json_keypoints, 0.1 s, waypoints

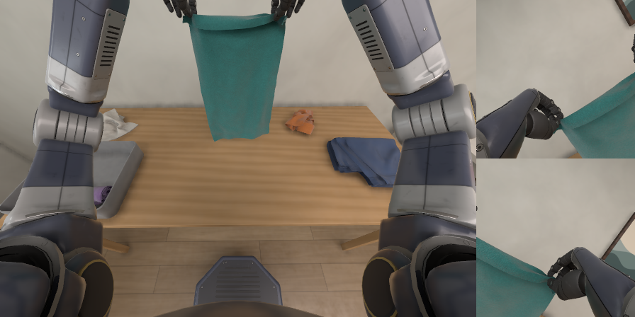R 637 -104 1341, 58 11 -81, 81 -1 58, 0, tips 18 41 123, 25 56 126, 3 52 125, -13 47 121, -28 49 109. L 634 115 1341, 58 -9 -81, -81 -1 -58, 0, tips 14 -48 121, 24 -55 126, 4 -56 126, -13 -48 121, -28 -51 109. Base. Head 0 52. Camera 110 -3 1426, 62 0 -79, 0 -100 0
{"right": {"points": [567.0, -117.3, 1437.2, 628.6, -103.7, 1334.7, 644.9, -104.0, 1346.4], "thumb": [18.3, 40.7, 123.4], "index": [25.0, 55.9, 126.4], "middle": [2.9, 52.0, 125.2], "ring": [-12.5, 47.0, 121.1], "little": [-27.8, 49.3, 109.3]}, "left": {"points": [564.0, 125.5, 1438.2, 625.7, 115.1, 1335.4, 642.0, 115.3, 1347.0], "thumb": [13.6, -48.5, 121.0], "index": [24.2, -54.8, 126.0], "middle": [3.8, -55.9, 125.8], "ring": [-12.8, -48.2, 121.3], "little": [-27.7, -50.8, 109.5]}, "base": [0.0, 0.0, 0.000], "head": [-0.002, 0.902]}

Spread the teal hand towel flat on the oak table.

{"right": {"points": [566.0, -117.5, 1438.0, 627.7, -104.1, 1335.5, 643.9, -104.3, 1347.2], "thumb": [18.9, 65.9, 111.5], "index": [19.9, 37.5, 118.3], "middle": [4.2, 44.3, 121.1], "little": [-27.7, 49.2, 109.3]}, "left": {"points": [563.1, 125.3, 1438.5, 624.8, 114.7, 1335.7, 641.1, 115.0, 1347.3], "thumb": [18.6, -66.2, 112.0], "index": [19.7, -38.7, 119.0], "middle": [4.9, -46.7, 121.0], "ring": [-12.8, -48.1, 121.3], "little": [-27.6, -50.8, 109.5]}, "base": [-0.3, -1.5, 0.001], "head": [0.000, 0.902]}
